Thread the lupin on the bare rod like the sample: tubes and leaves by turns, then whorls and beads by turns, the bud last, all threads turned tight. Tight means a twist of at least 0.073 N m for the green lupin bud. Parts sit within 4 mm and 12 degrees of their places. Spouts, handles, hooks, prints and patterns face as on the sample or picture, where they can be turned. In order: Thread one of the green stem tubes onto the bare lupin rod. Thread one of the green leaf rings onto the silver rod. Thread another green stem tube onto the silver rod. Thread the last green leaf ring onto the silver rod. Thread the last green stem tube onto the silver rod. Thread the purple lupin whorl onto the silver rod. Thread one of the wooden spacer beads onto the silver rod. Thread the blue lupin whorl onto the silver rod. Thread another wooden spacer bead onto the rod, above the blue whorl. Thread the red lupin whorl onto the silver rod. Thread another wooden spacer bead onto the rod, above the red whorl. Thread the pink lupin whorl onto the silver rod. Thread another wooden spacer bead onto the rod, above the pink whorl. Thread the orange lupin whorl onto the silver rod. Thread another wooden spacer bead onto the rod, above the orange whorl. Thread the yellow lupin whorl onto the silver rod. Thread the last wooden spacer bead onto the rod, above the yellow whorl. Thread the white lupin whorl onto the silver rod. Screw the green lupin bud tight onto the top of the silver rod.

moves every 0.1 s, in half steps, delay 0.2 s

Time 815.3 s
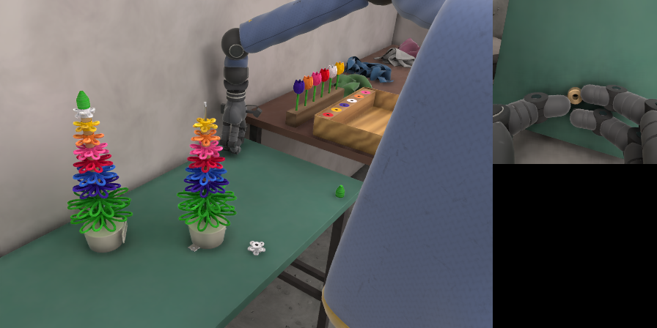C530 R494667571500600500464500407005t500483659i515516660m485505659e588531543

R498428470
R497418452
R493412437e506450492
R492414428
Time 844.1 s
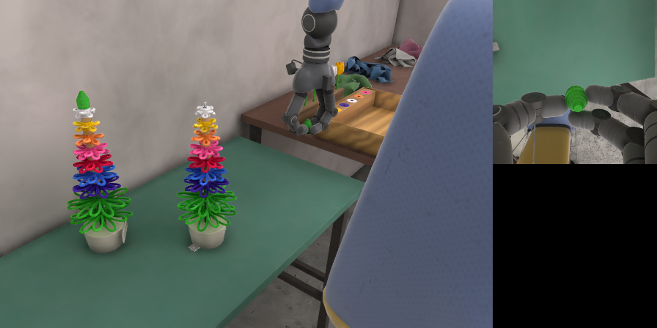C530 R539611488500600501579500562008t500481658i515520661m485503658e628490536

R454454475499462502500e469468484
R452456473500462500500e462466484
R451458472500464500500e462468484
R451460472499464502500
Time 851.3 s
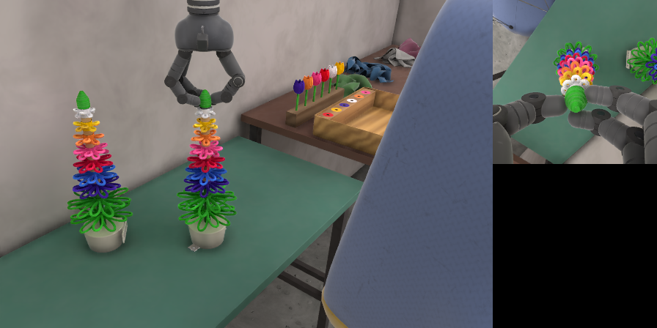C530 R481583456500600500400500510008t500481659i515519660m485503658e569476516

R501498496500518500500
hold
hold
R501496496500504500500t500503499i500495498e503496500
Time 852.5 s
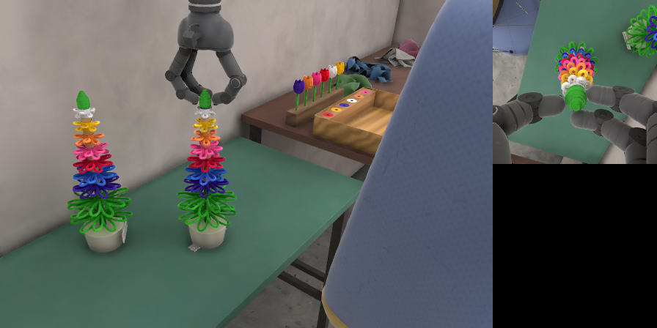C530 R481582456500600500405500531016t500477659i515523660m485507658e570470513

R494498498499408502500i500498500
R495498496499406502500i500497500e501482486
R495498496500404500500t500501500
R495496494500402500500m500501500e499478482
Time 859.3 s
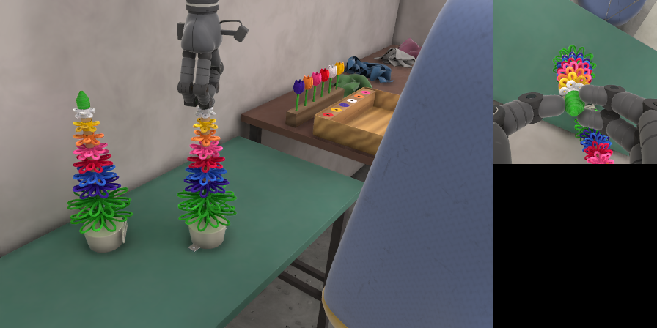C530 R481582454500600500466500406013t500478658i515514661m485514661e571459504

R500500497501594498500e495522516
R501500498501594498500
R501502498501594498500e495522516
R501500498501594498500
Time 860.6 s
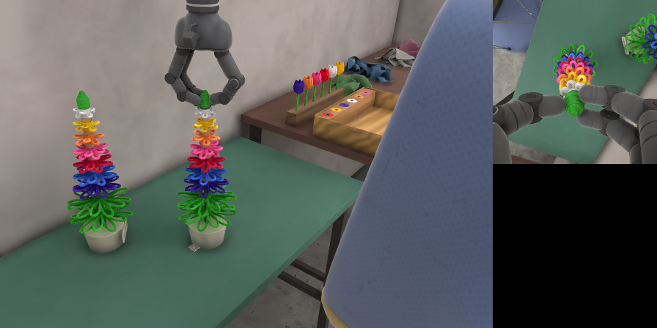C530 R480582454499600500405499531013t500478658i515514660m485513661e569469512

Rt500499500i500502500m500502500
R501498498500498500500t500497500i500503500m500503500
R501500498500476500500t500496500i500504500m500504500
R500498497500454500500t500493500i500511500m500511500e502490494
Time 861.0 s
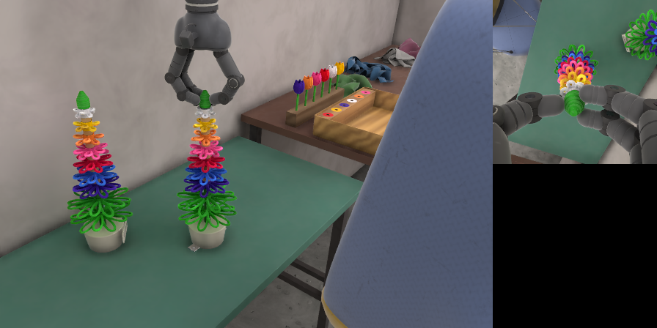C530 R480582454500600500406500535015t500477659i515514661m485514661e569469512

R500498497500430500500t500496500i500513500
R498498496499414502500t500499499i500509499m500507499e506482489
R498498496499408502500t500501500i500503500
R500498497500406500500i500499500
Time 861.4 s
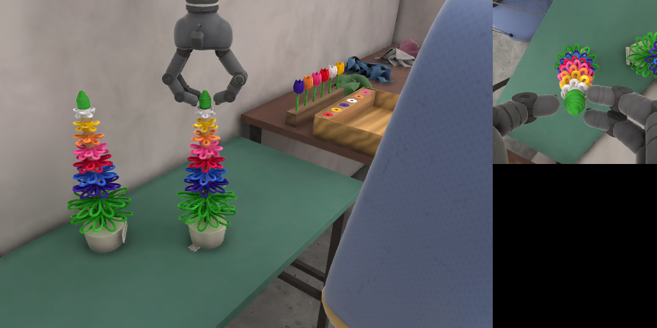C530 R481582454501600500400501503030t500471659i515524660m485523661e569467510

R501498498500406500500e505482486
R500498497500406500500
R501498496500406500500e505480486
R501496496499406502500
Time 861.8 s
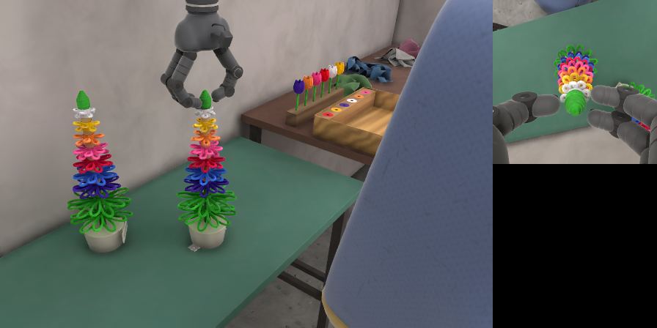C530 R481582454500600500422500437032t500472659i515526660m485526660e570463507

R500496497499406502500e505482486
R498498499500406500500
R498498496500406500500e500480480
R500500497500406500500
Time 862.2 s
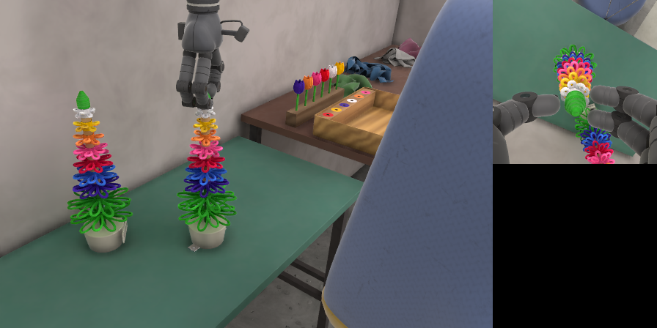C530 R481582454500600500483500401031t500472659i515526660m485526660e572458504

R500498497500404500500e503480482
R500496497500402500500
R500496497500402500500e503478480
R500498497497402500500
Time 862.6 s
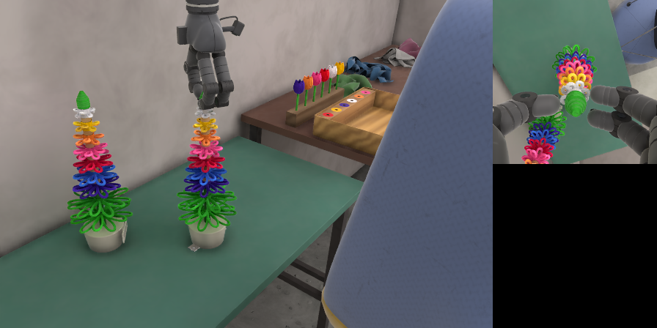C530 R481582454500600500553500415031t500472659i515526660m485526660e572453499

R500498497497402500500e503480480
R501498498500402500500
R500496497502402501500
R500498497499402502500e503480477
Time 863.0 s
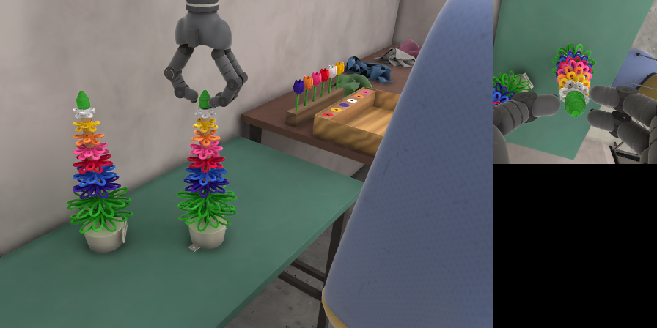C530 R481582454500600499596499474031t500472659i515526660m485526660e573448494

R500498497499402502500
R500498497500402500500
R500498497500402500500e498480473
R500498497500402500500
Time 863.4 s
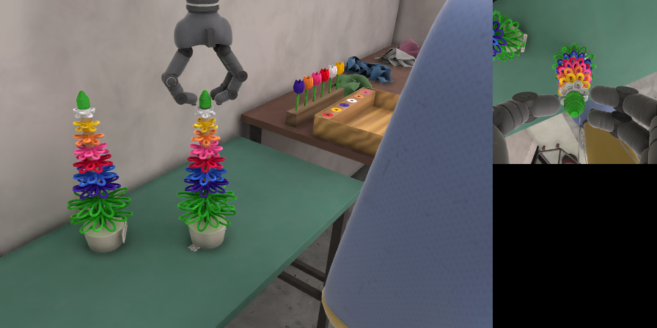C530 R481582454500600500589500547031t500472659i515526660m485526660e573443488

R500496497500402500500e499480472
R500498497498402499500
R500498497497402500500e499482472
R501498498499402502500
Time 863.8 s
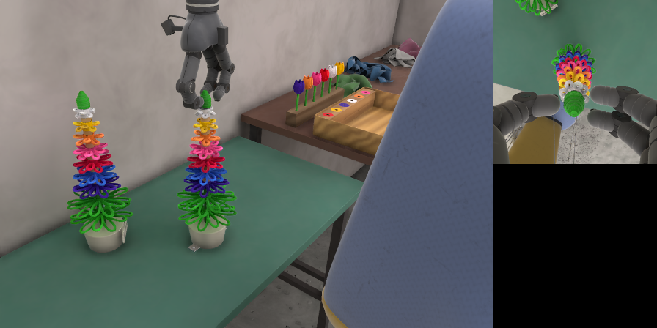C530 R481582454500600501533499594031t500472659i515526660m485526660e573438481

R501496496500404500500
R500496497500420500500
R500498497500440500500e497490480
R500500497500466500500
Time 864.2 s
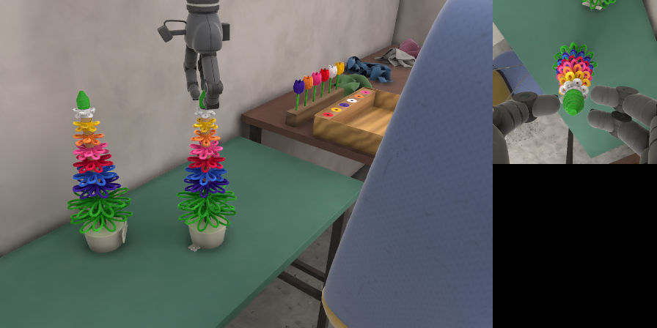C530 R481582454500600500460500592031t500472659i515526660m485526660e573433474

R500498497500488500500
hold
hold
R498498496500494500500t500503500i500497500m500497500
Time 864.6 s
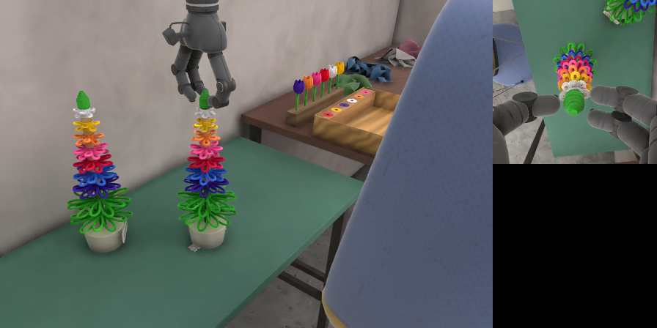C530 R481582454500600500435500576031t500472659i515526660m485526660e573432471

R499498494500490500500t500505500i500495500m500495500
R501498496500494500500i500495500m500495500
Rt500504500i500495500m500495500
Rt500503500i500495500m500495500
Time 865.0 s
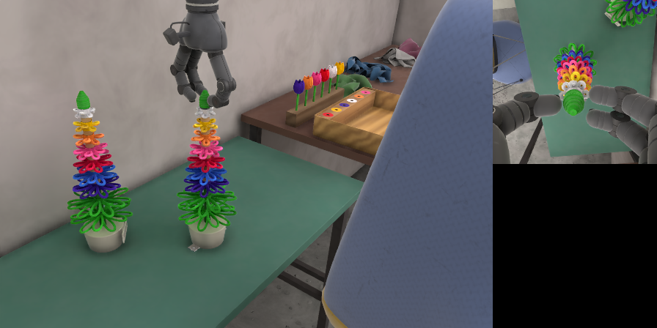C530 R481582454500600500432500574026t500475659i515524660m485524660e573431471

Rt500498500i500495500m500495500
Ri500495500m500495500
R500498497500502500500i500495500m500495500
R500498497500522500500i500495500m500495500
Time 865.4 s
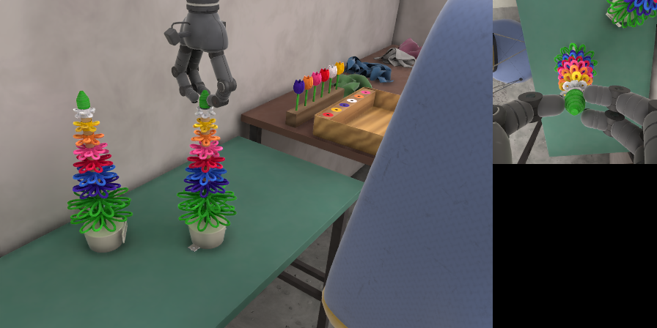C530 R481582454500600500432500573018t500477659i515518660m485518660e573431471

R500498497500546500500i500500499m500495500
R500498497502572501500t500503499i500499499m500500499e497514523
R501500496503590500500t500506498i500498498m500498498
R499500494501596498500t500508497i500495498m500496497
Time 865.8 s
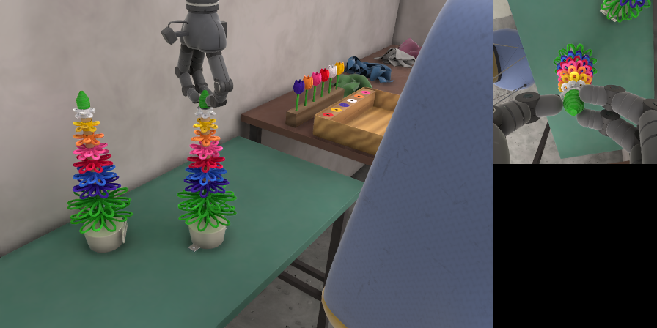C530 R481582454500600500446500584016t500475659i515514660m485513661e573433473

R498498496500598500500t500508496i500494497m500494497e500524536
R500498497500598500500t500507497
R498498496501598498500t500508497i500493497m500493497
R498498496501598498500e497524530
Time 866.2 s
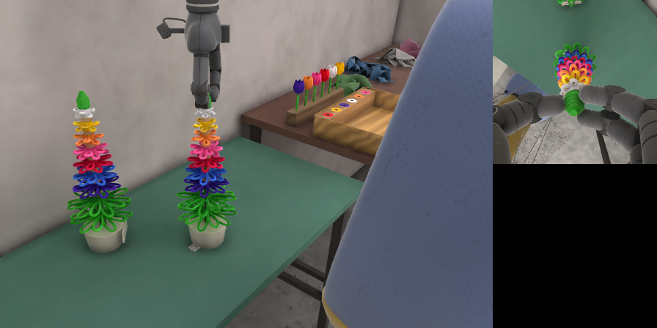C530 R481582454500600500514500599013t500478658i515514660m485513660e573437480

R498498496503598500500t500507497
R498498496502598501500
R497500498502598501500e498526532
R498500499500598500500
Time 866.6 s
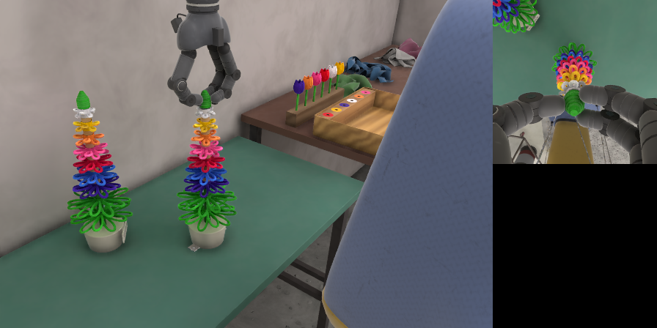C530 R481582454500600500577500563013t500478658i515514660m485513660e573441486

R497500498501598498500e495524526
R497500498501598498500
R498500499501600498500e496526528
R498500499502600501500
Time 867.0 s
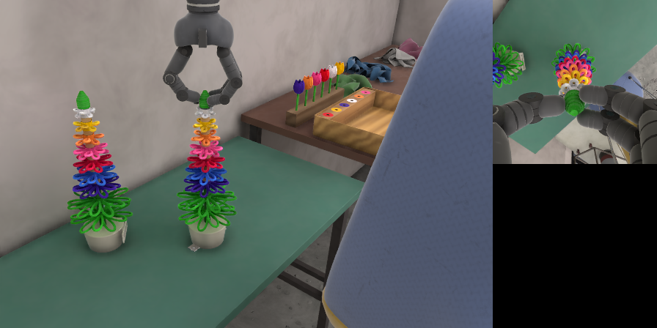C530 R481582454500600500600500494013t500478658i515514660m485514660e573447493

R498500499502598501500e498524526
R498500499500598500500
R498500499501598498500
R498500499501598498500e494524521
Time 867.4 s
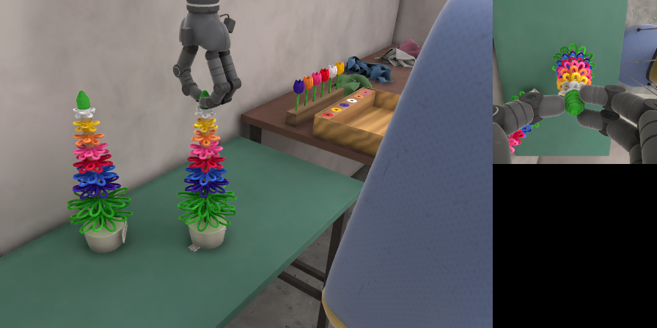C530 R481582454500600500569500427013t500478658i515514660m485514660e573452498

R498500499503598500500
R500500497503596500500e495524519
R501500498500594500500
R501500498500594500500e498524519
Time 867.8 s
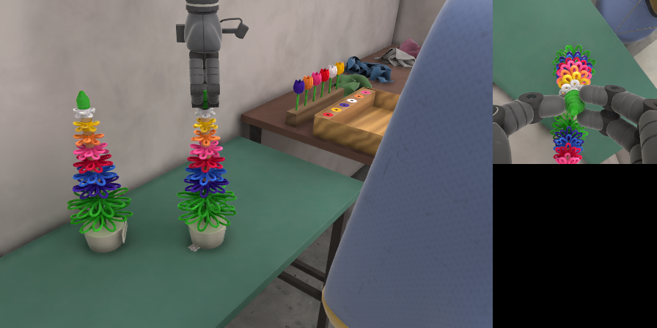C530 R481582454500600500501500400013t500478658i515514660m485513660e571457503

R501500498501594498500
R500500497501594498500
R500500497501594498500e493524515
R501500498501594498500
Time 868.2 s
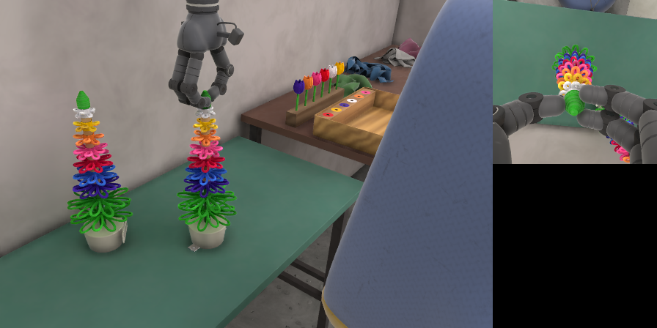C530 R480582454500600500435500424013t500478658i515514660m485514660e571462507

R502500497501594498500e493522515
R502500497501590498500
R501500496501576498500
R501500496501558498500e497514508
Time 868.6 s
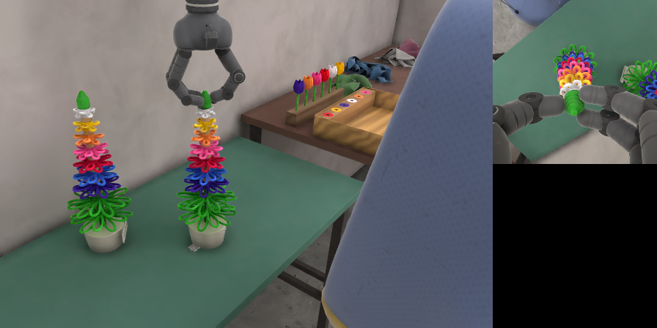C530 R480582454500600500401500486013t500478658i515514660m485513660e570466510

R501500496500532500500
R501500496500510500500
Ri500492495m500494497
hold
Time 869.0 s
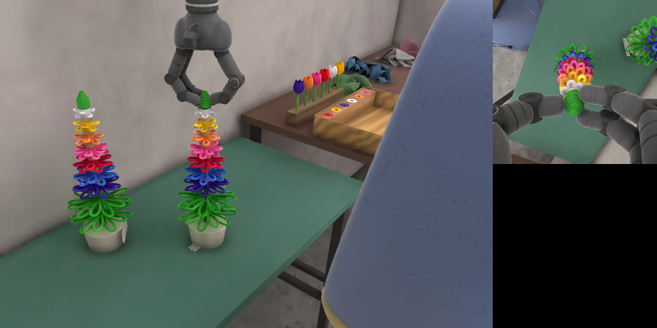C530 R480582454500600500404500529013t500478658i515514660m485513660e569469512

R501500496501500498500t500505498i500494497m500495498
R501500496501504498500t500502499i500498499m500498499
R502498497500508500500t500499500i500501500m500501500
R502498497500506500500t500498500i500502500m500502500
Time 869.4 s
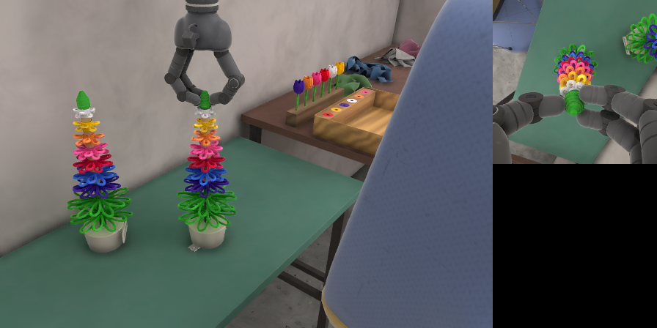C530 R480582454500600500405500531013t500478659i515514660m485513660e569469512

R500498497500498500500t500496500i500503500m500503500
R500498497500478500500t500495500i500504500m500504500
R500498497500456500500t500494500i500512500m500512500
R500498497500432500500t500498500i500509500m500510500e503484490
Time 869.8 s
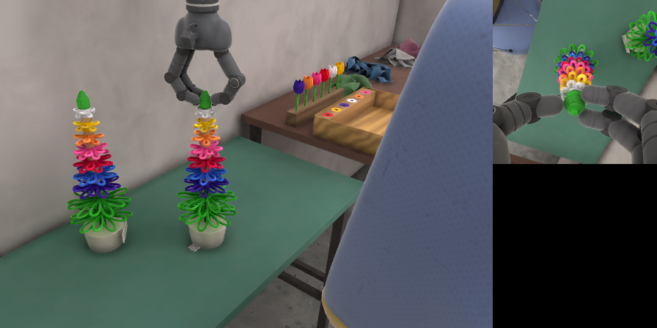C530 R481582454500600500405500532019t500475659i515516660m485516660e569469512

R500498497500414500500
R501498496500408500500m500502500e504480488
R500498497500408500500
R500498497499406502500e506484489
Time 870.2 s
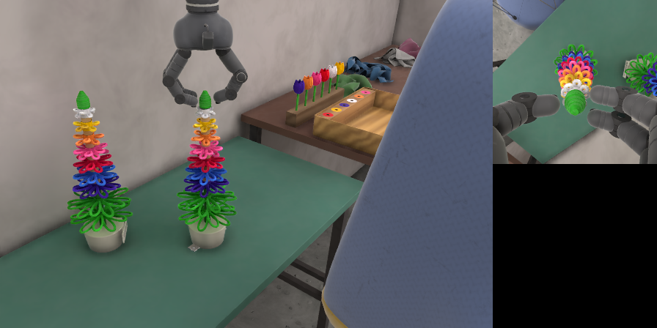C530 R481582454500600500403500477031t500472659i515526660m485526660e570466510

R500498497497406500500
R500498497500406500500e504480485
R500498497500404500500
R499496494500402500500e503478482
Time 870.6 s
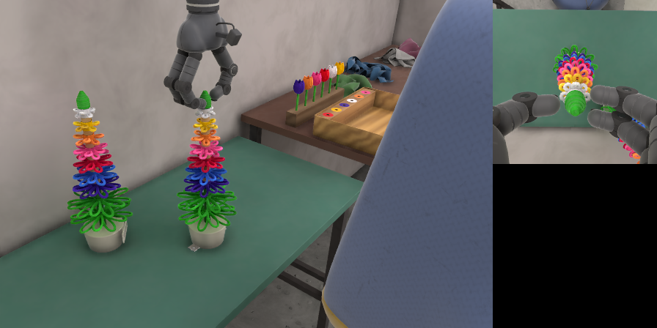C530 R481582454500600500441500419031t500472659i515526660m485526660e571462507

R500498497500402500500
R500498497499402502500e505480484
R498498499499402502500
R498496499500402500500e505480481
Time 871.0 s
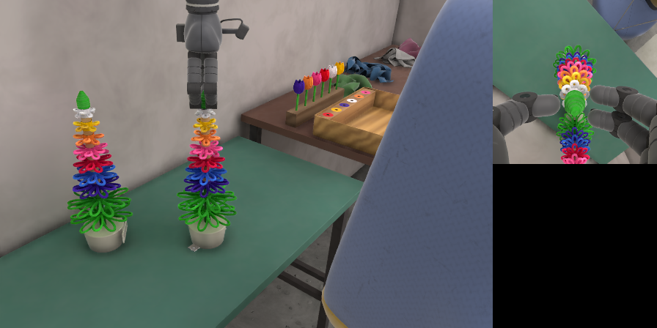C530 R481582454500600500512500401031t500472659i515526660m485526660e571457503

R500498497500404500500
R501498496500404500500e503478480
R500498497500402500500
R500498497500402500500e501478478
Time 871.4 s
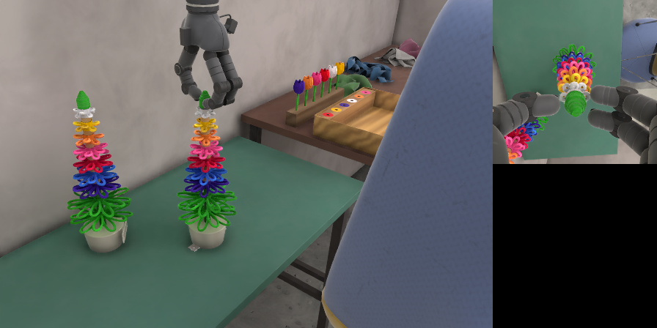C530 R481582454500600500576500435031t500472659i515526660m485526660e572452498

R500498497497402500500
R500496497497402500500e504478478
R500498497500402500500
R500496497500402500500
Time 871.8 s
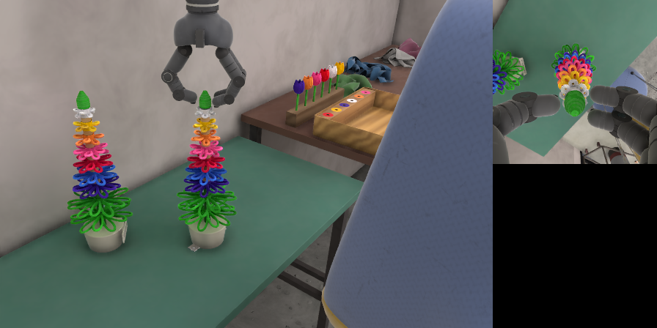C530 R481582454500600499600500504031t500472659i515526660m485526660e573447493

R500498497500416500500e502484481
R500498497499436502500
R500498497499462502500
R500498497500486500500
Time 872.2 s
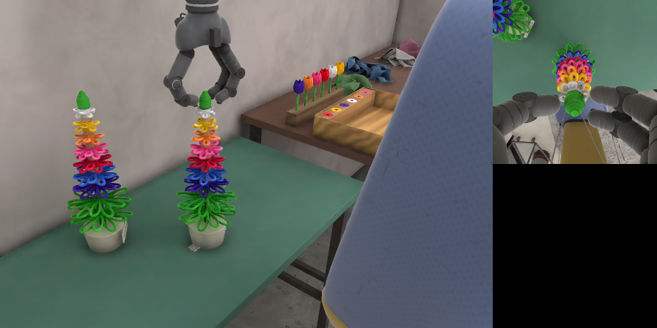C530 R481582454500600500576500565031t500472659i515526660m485526660e573442487

hold
R500498497
Rt500503500i500498500m500498500
R500498497500496500500t500506500i500495500m500495500
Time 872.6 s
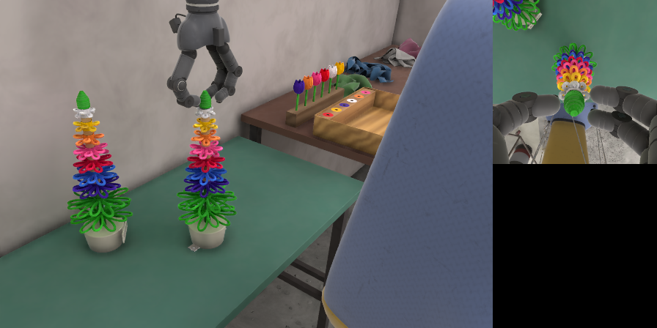C530 R481582454500600500568500574031t500472659i515526660m485526660e573441486

R500498497500490500500i500495500m500495500
R498498499500492500500t500504500i500495500m500495500
Rt500498500i500495500m500495500
Ri500495500m500495500
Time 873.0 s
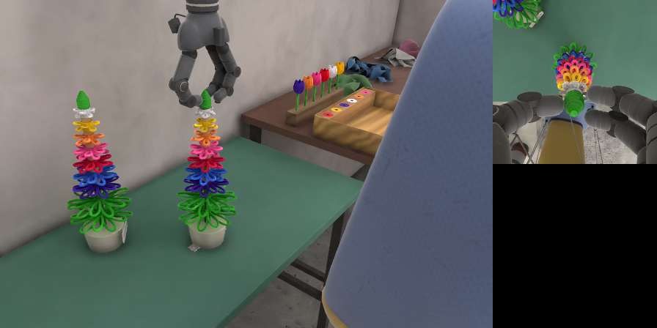C530 R481582454500600500564500576022t500477659i515522660m485522660e573441486

Ri500495500m500495500
Ri500495500m500495500
Ri500495500m500495500
R501498496500514500500i500495500m500499500
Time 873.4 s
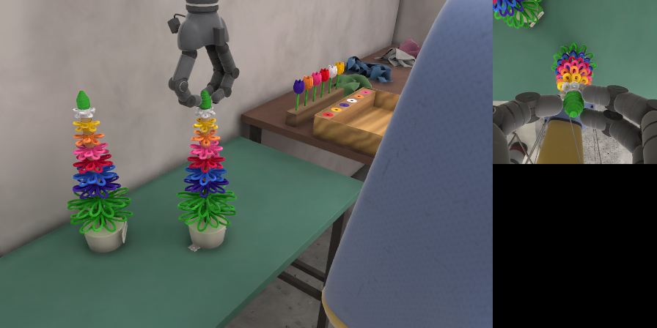C530 R481582454500600500564500577019t500475659i515516660m485516660e573441486

R501498496502534501500i500495500e500506507
R498498496502560501500t500503500i500499500m500499499
R498498496501582498500t500506498i500498498m500496498
R500498497501594498500t500508497i500497497m500493497e496524528
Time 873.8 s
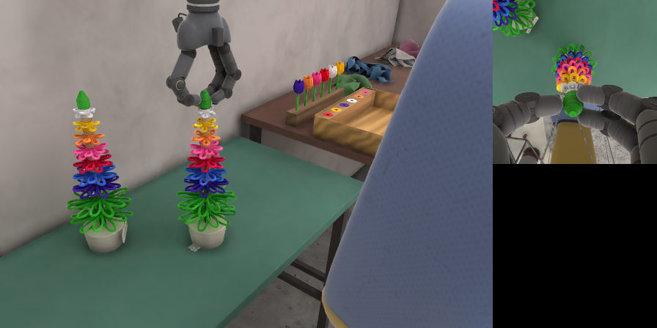C530 R481582455500600500577500564016t500475659i515511661m485515661e574441487

R499498494500596500500t500508496i500495496m500492496
R499498494500596500500t500507497i500495497e498524526
R498498496501596498500t500507497i500494497m500491496
R496498495503598500500i500494498
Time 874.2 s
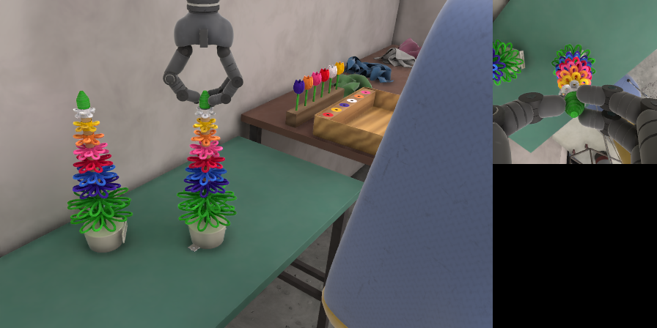C530 R481582454500600499600500499012t500478658i515511659m485515661e573446492

R496498495503598500500m500490496e496526525
R498498496500596500500
R495498496500596500500e494524524
R495498496501598498500
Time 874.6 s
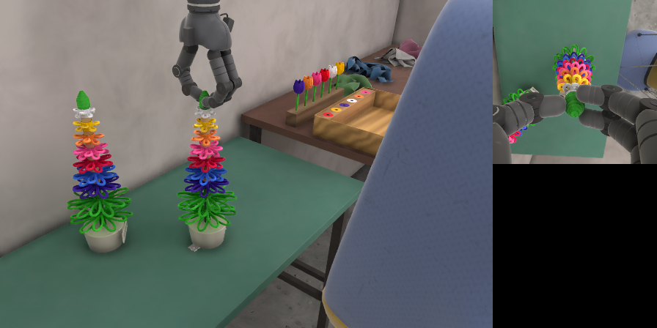C530 R481582454500600500573500432011t500479658i515510660m485515661e573451497

R495498496501598498500i500498499m500488494e493524520
R492500497501584498500
R492500497503562500500t500506498m500485492
R492500497500538500500
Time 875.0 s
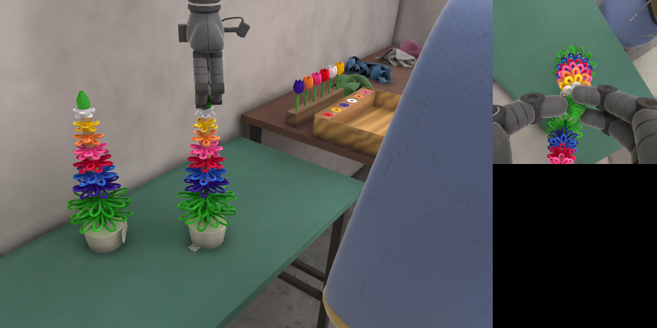C530 R481581454500600500511500401008t500481657i515505658m485517662e572456502

R494500498500516500500i500503503m500484492
R493500500
hold
Rt500506498i500504503m500486492
